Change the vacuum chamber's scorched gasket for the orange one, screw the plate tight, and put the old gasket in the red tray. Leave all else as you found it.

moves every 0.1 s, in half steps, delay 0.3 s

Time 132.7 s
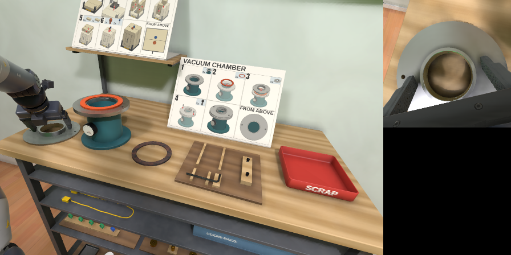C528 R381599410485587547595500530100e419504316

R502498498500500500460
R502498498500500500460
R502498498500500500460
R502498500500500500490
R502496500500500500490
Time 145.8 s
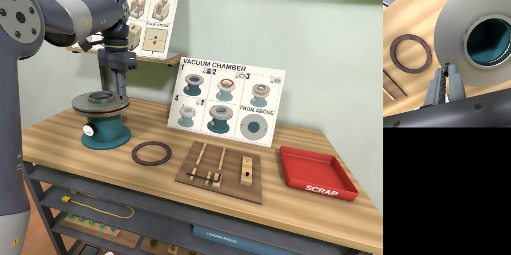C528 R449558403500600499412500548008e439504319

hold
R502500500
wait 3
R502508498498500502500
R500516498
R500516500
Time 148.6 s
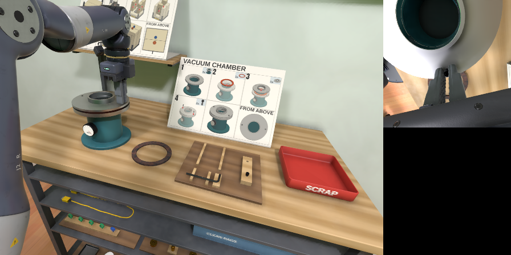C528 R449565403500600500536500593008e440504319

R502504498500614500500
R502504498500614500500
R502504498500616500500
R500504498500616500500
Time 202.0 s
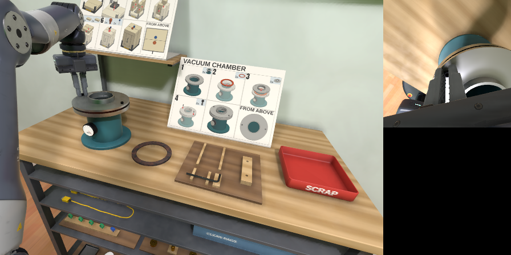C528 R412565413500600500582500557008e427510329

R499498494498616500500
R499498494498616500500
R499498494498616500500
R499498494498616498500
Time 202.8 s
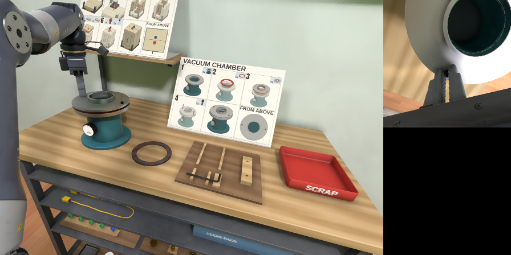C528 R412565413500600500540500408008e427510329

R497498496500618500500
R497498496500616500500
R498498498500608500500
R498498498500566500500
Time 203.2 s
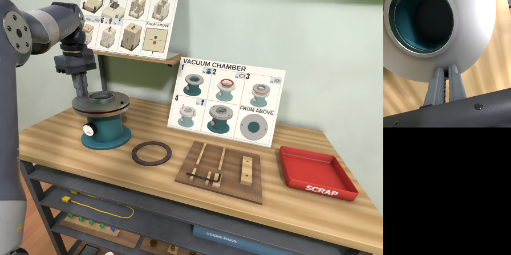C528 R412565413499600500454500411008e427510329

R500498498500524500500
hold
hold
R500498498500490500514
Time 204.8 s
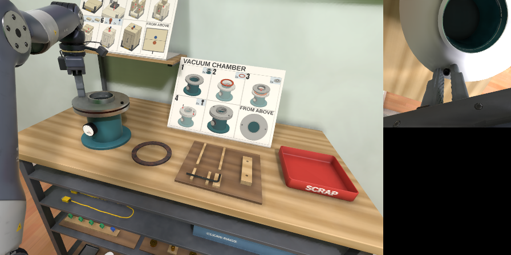C528 R412565413499600500553500415013e427510329

R500498498500382500500
R500500498500384500500
R502500498500384500500
R502498498498384500500
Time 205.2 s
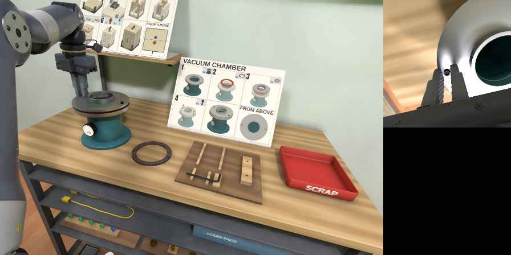C528 R412565413499600500599501488013e427510329

R500498498498386502500
R502500498500384502500
R502500498500384502500
R500498498500386500500
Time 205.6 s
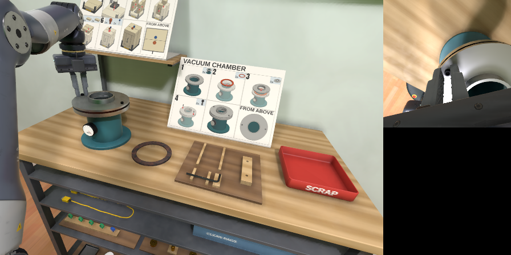C528 R412565413500600499572501569013e427510330

R500498498500384500500
R500498498500384502500
R502500500500384502500
R502500500500384502500
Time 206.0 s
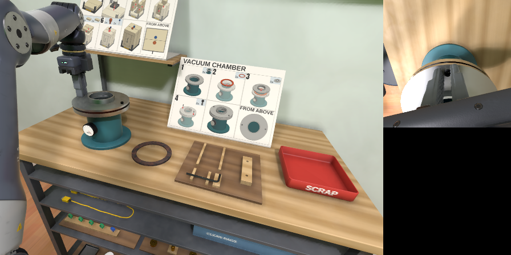C528 R412565413500600500492500600013e427510330

R502498498500392500500
R502498498500434500500
R500498498500478500500
hold
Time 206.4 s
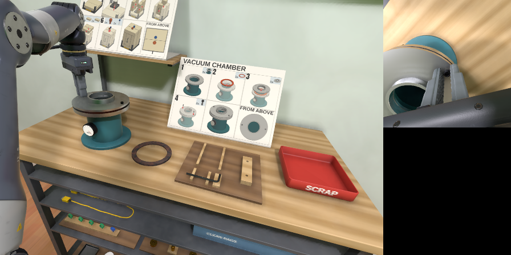C528 R412565413499600500418500557013e427510330

hold
R504500497500510500487
R504500497500526500500
R502500498502562500500
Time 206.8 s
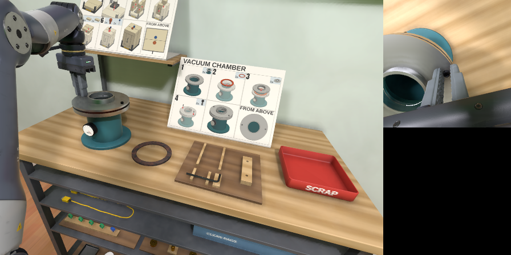C528 R412565413500600499408500540013e427510330

R502500498502598500500
R502500498500614500500
R502500498500616500500
R502500498500616498500
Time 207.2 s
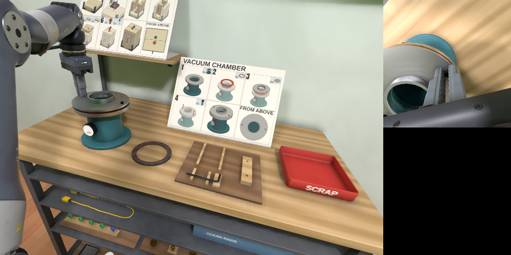C528 R412565413500600500427500569008e427510329

R502500498500616498500
R501498496500616500500
R501498496500618500500
R501498496498616500500
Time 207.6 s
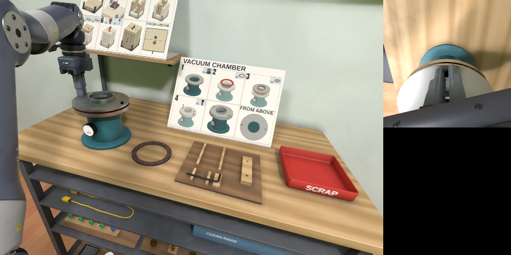C528 R412565413500600500507500600008e427510329

R501498496498616500500
R501498496500618498500
R501498496500616498500
R501498494498616500500
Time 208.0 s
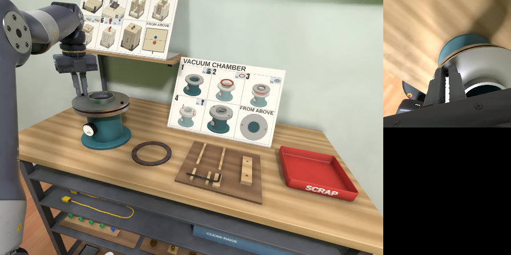C528 R412565413499600500582501558008e427510329

R501498494498616500500
R501498494500616500500
R499498494500616500500
R499498494498616500500
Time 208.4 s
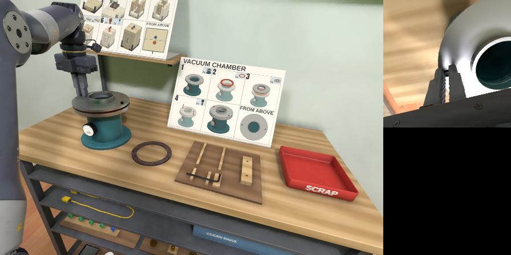C528 R412565413499600500596501473008e427510329

R499498496498616500500
R499498496498616500500
R499498496500616500500
R499498496500618498500
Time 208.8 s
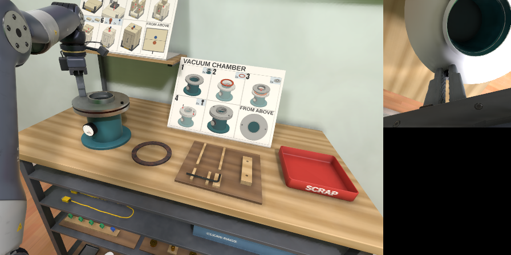C528 R412565413499600500540501408008e427510329

R499498496498616500500
R499498496500616500500
R499498496500608500500
R500498498500568500500
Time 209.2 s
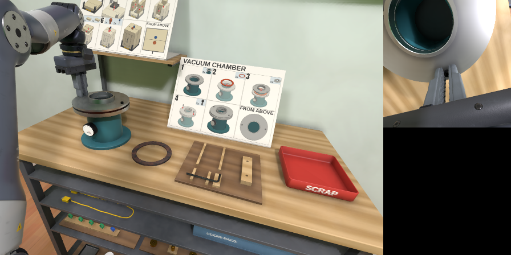C528 R412565413500600500454500411008e427510329

R500498498498524500500
hold
R500498498500500500500
hold
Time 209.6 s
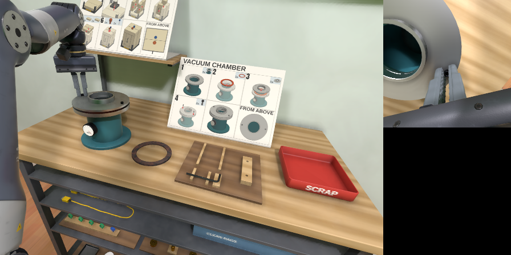C528 R412565413499600500411500455008e427510329

R500498498500498500514
R500498498500490500505
R500500498500476500500
R502500498500438502500
R502498498500402502500
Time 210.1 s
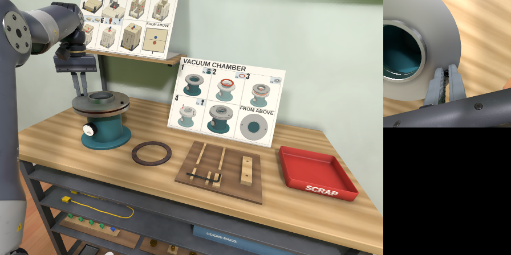C528 R412565413500600500411500455012e427510329

R502498498500388500500
R500500498500384500500
R502500498500384502500
R502500498498384502500
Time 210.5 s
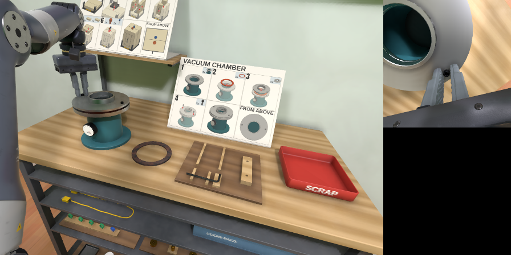C528 R412565413499600500439500421013e427510329

R500500498498384500500
R500498500500384500500
R500500498500384502500
R502500498500382502500
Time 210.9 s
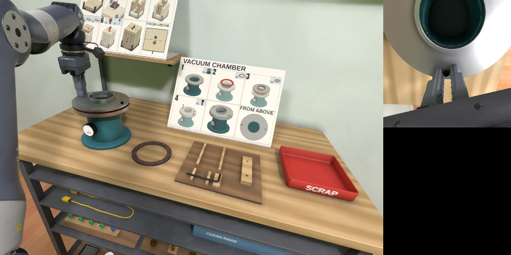C528 R412565413499600500522500403013e427510329

R500498498500384502500
R500498498500384500500
R502500498500386500500
R502500498498386500500
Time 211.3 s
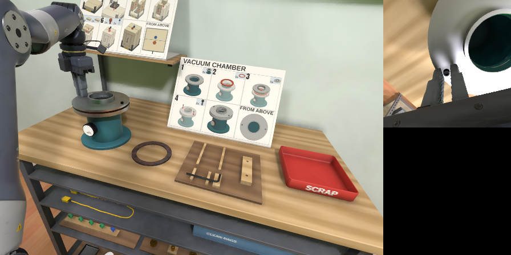C528 R412565413499600500590501456013e427510329

R502498498498384500500
R500500498500384502500
R500500498500384502500
R500498498500384502500
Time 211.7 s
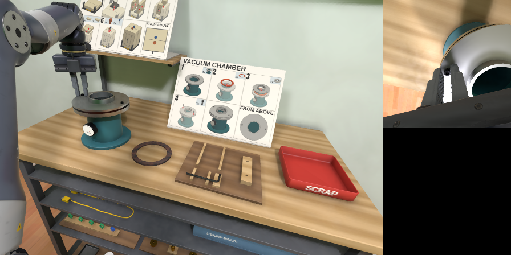C528 R412565413500600500591500542013e427510329

R500500498500382502500
R502500498500384500500
R502498500500384500500
R500500498500384502500
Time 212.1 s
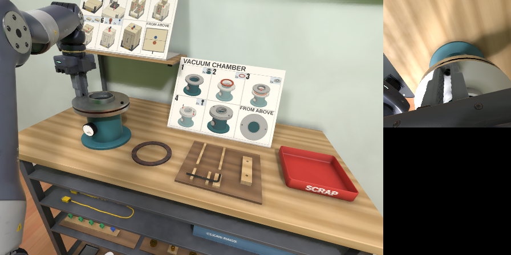C528 R412565413499600500525500597013e427510329

R500500498500384502500
R500498498500392500500
R500500498500434500500
R502500498500478500500
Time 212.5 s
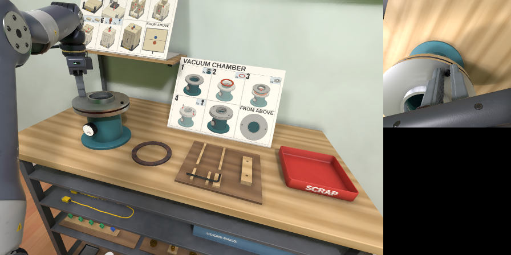C528 R412565413499600500441500581013e427510329

R502498498500496500500
hold
R502498498500502500487
R502498500500510500500
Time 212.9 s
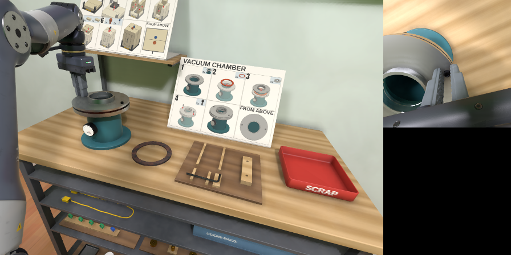C528 R412565413500600500408500540013e427510329

R502500500500526500500
R502500500500562500500
R502500500502598500500
R502500500502612500500
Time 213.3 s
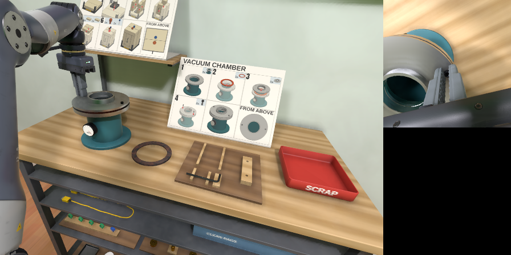C528 R412565413500600499411500545009e427510329

R502500500500616500500
R504500497500616498500
R504498497500616498500
R504498497500616498500
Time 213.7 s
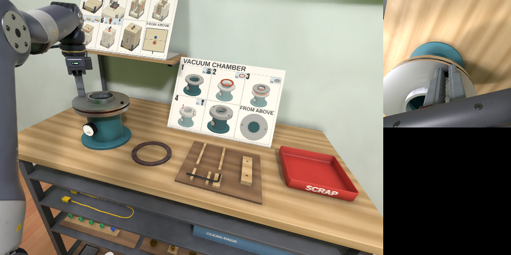C528 R412565413499600500464500593008e427510329

R504498497500616498500
R503498495500616500500
R503498495500614500500
R503498495498616498500
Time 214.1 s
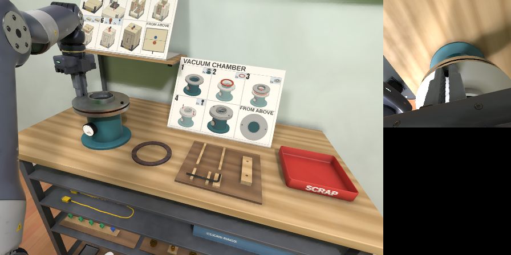C528 R412565413499600500550500587008e427510329

R501498494498618498500
R501498494500616498500
R501498494500616500500
R501498494500616500500
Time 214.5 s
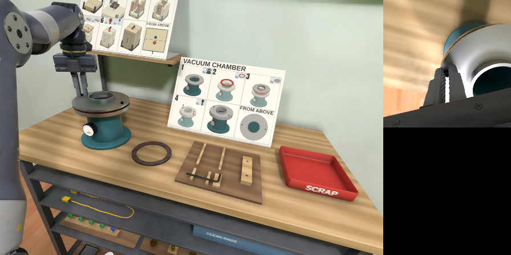C528 R412565414499600500599501517008e427510330

R499498494500616500500
R499498494498614500500
R499498496498614500500
R499498496500616500500
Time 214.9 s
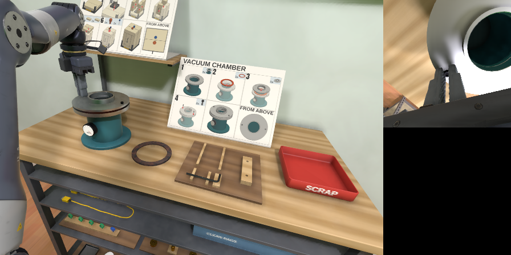C528 R412565413500600500575501434008e427510329

R499498496500618500500
R499498496500616500500
R500498498500618498500
R500498498500618498500
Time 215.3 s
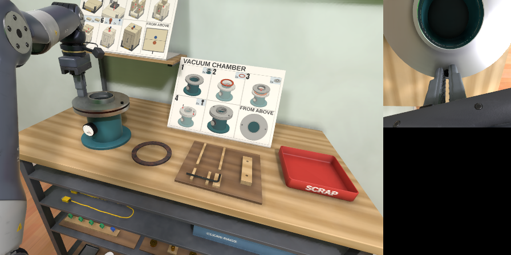C528 R412565413499600500497500400008e427510329

R501498496500608500500
R501498496500568500500
R499498496500524500500
hold
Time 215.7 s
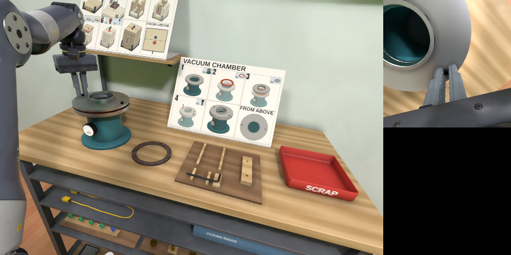C528 R412565413500600500421500439009e427510330

hold
R500496498500500500515
R500496498500500500505
R502496498
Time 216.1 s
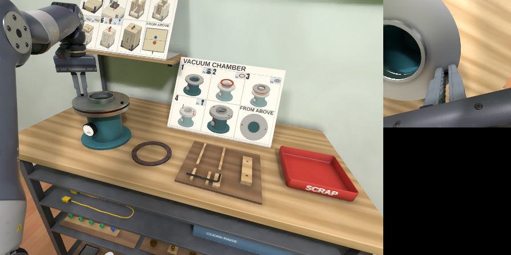C528 R412565413499600500410499456008e427510329

R502494498500496500500
R503480495504486501500
R506466487509472503500
R516460461510448502500
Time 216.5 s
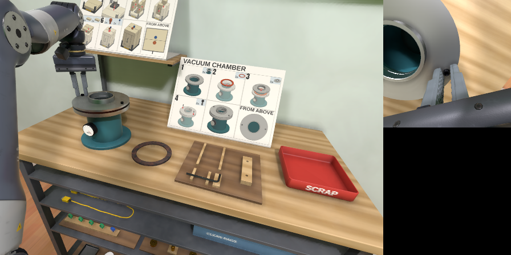C528 R412565413500600500410500455013e427510329

R528462435510428502500
R542466417510416500500
R551476413510406498500
R565486427512404496500
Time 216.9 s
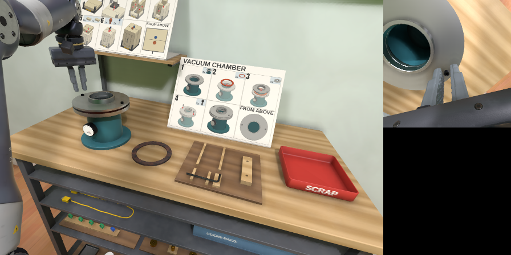C528 R414558407497600506428502431013e428506323

R582492443515404494500
R592496453517406489500
R593500459518408485500
R593504461519406481500
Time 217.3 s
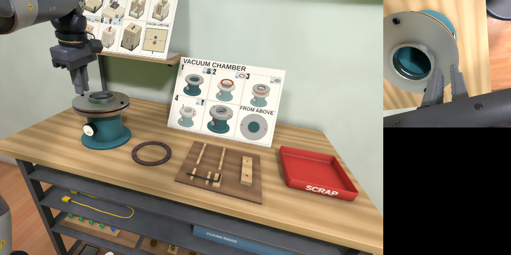C528 R427554391493599512490512401013e434497301

R591510461519406479500
R587520464514406475500
R586530466512408472500
R585538464511408470500
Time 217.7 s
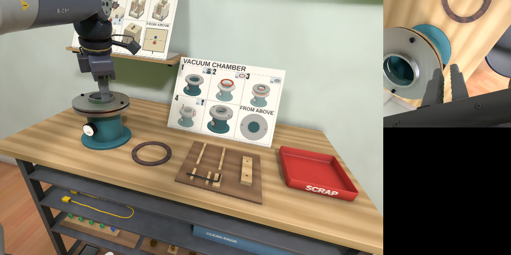C528 R447554382493597523558522422013e436495286

R585540464509408468500
R587542464507408467500
R589542464505408465500
R593544463504408463500
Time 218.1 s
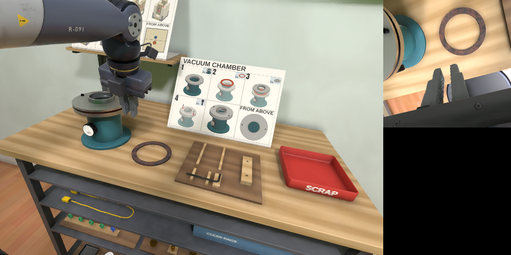C528 R467561373496596529597510480013e435495280

R597548462502410463500
R601550460500414464500
R601548460499420466500
R597546460497430468500
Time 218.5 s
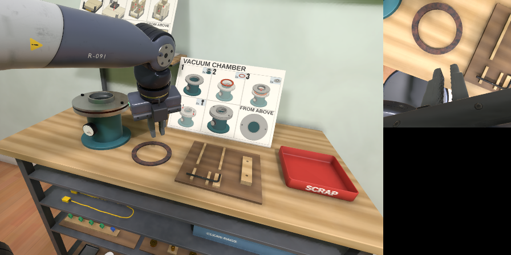C528 R487571365501595532587483547013e435495281

R587542464496444474500
R569532473495460481500
R546522483496476488500
R523510492497488494500
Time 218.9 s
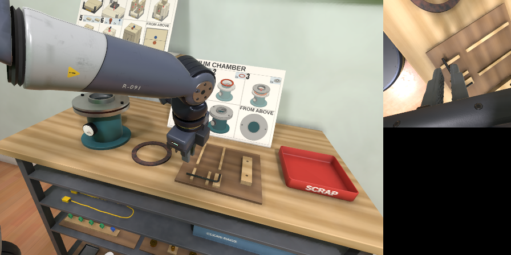C528 R508581356506594533542468585013e442496286

hold
R500500500500500498500
hold
hold
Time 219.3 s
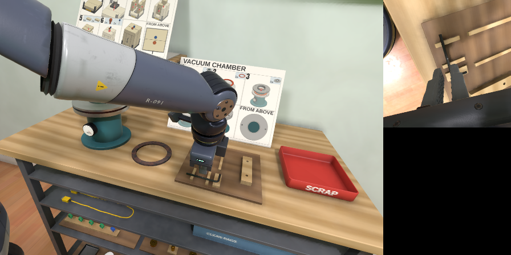C528 R517585352508595531525468591013e448496289

hold
hold
R498500502
hold
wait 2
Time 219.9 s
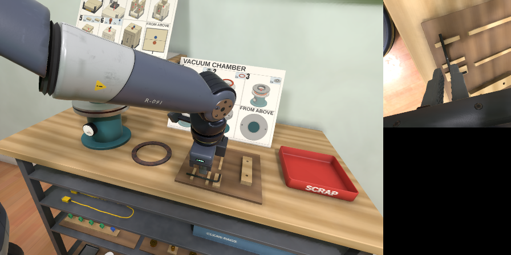C528 R517585353508595531525468591013e448496289

R495514507500502500500
R492528513500504500500
R492536515500504500500
R492538515500504500500
R496532513
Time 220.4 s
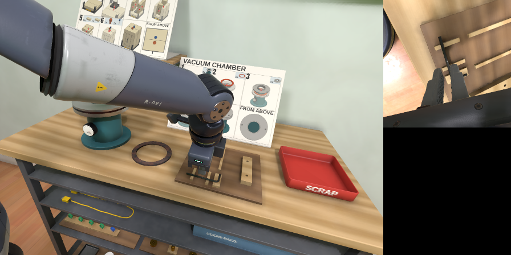C528 R516587354509595531526468591013e448497290

R499524508500502500500
R501520506
R501516506
R501510504
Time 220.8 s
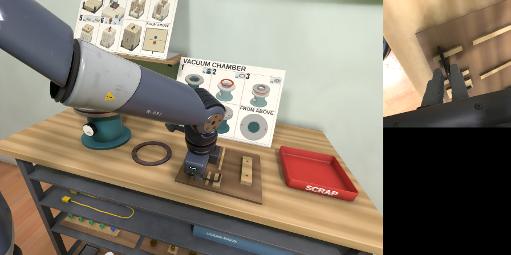C528 R515595357509595531528468590013e451497293

hold
hold
hold
R500500498
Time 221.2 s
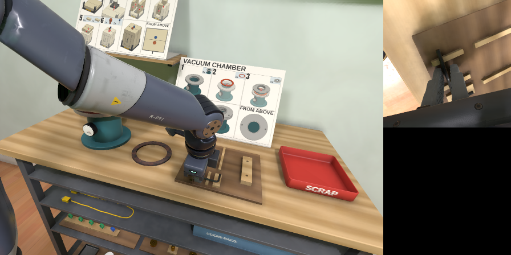C528 R515598358509595531529468590013e453498295

R500502500
R500502500
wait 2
R500500500
R500502500
hold
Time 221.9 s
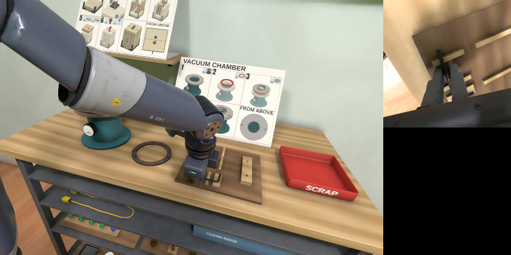C528 R515598358509595531529468590013e453498295

hold
R500502500500500500487
hold
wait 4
R498492500504504499500
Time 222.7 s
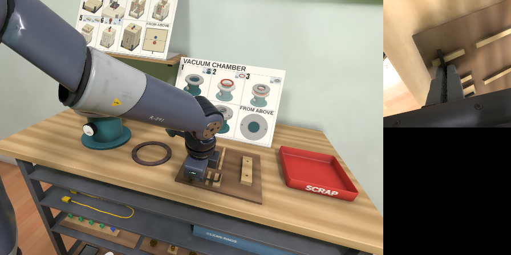C528 R515598358510595531529468590004e453498295

R497474505508508499500
R491452509512514502500
R481428519519522505500
R464418528524528508500
R445416537525530516500
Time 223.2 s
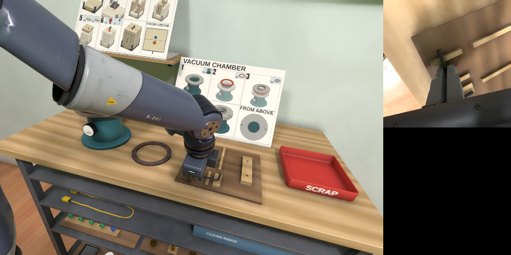C528 R515596358511594533531465588004e451497293

R426422544526528524500
R416434548525524530500
R410438549522524535500
R411438550520524539500
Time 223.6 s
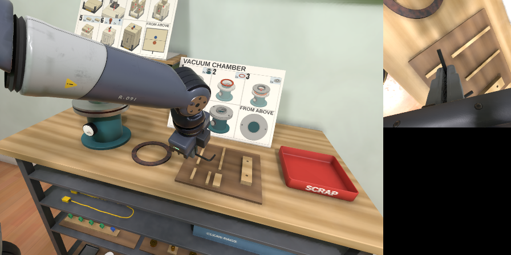C528 R507579364512588546551455573004e441495285

R411436550519524546500
R413432550518524550500
R413430550515524554500
R413428552512524561500
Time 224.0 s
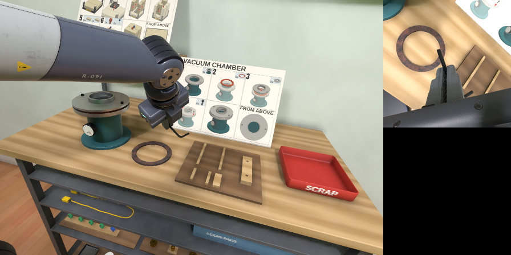C528 R488565375501581559574460553004e433495279

R415432554506524566500
R414436558499522571500
R415450564491520574500
R414468570482516576500
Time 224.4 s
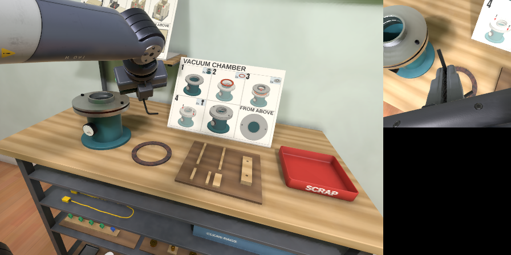C528 R469549386483570569594489534004e432495276

R412486573475512573500
R413504575470508569500
R412514573467504562500
R412520573466500554500
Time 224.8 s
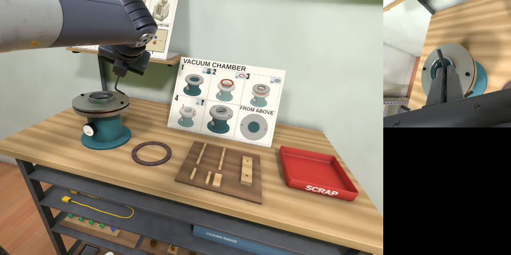C528 R449538400458558570589543517004e437495284

R419530563467500546500
R433544553466500540500
R457550537470502531500
R485548521477504520500
